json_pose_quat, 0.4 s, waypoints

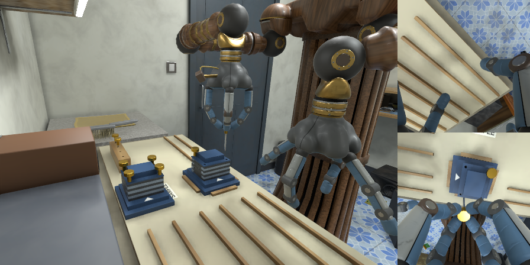R 584 136 210, 0 -1 -100, -52 -85 1, 19, tips 0 -20 178, 20 -1 178, 0 19 178, -19 0 178. L 530 409 115, 0 0 -100, -100 -6 0, 88, tips 0 54 179, 146 0 158, 0 -54 179, -146 0 157. Camera 951 688 391, -42 -85 -31, -90 44 2
{"right": {"position": [0.584, 0.136, 0.210], "rotation": [0.005, 0.962, -0.273, -0.001], "gripper": 0.019, "thumb": [0.000, -0.020, 0.178], "index": [0.020, -0.001, 0.178], "middle": [0.000, 0.019, 0.178], "ring": [-0.019, 0.000, 0.178]}, "left": {"position": [0.530, 0.409, 0.115], "rotation": [0.002, 0.727, -0.686, 0.002], "gripper": 0.088, "thumb": [0.000, 0.054, 0.179], "index": [0.146, 0.000, 0.158], "middle": [0.000, -0.054, 0.179], "ring": [-0.146, 0.000, 0.157]}}

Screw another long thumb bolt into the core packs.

{"right": {"position": [0.579, 0.143, 0.191], "rotation": [0.001, 0.974, -0.226, -0.001], "gripper": 0.004, "thumb": [0.000, -0.010, 0.172], "index": [0.003, -0.001, 0.168], "middle": [0.001, 0.004, 0.169], "ring": [-0.004, -0.001, 0.169]}, "left": {"position": [0.531, 0.408, 0.115], "thumb": [0.000, 0.055, 0.179], "index": [0.146, 0.000, 0.157], "ring": [-0.146, 0.000, 0.158]}}
